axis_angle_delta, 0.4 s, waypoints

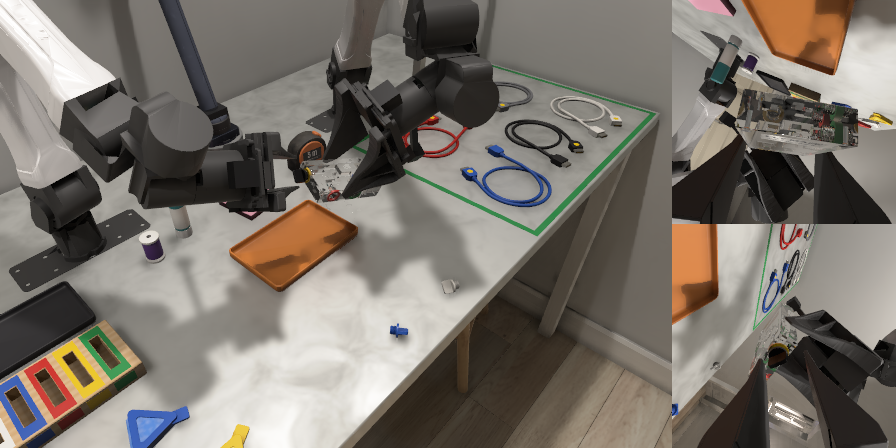R 317 -88 150, 26 93 -28, -44 37 82, 36. L 349 -26 129, -38 -81 -44, 92 -30 -25, 60. Camera 738 -427 513, -54 54 -64, 72 69 -2

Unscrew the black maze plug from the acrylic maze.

right position: 0.1 -0.1 -0.5; rotation: 0.25 0.93 -0.28 43.6; gripper: 0.0
left position: 0.0 0.0 -0.1; rotation: 0.99 0.02 0.10 0.4; gripper: 4.9
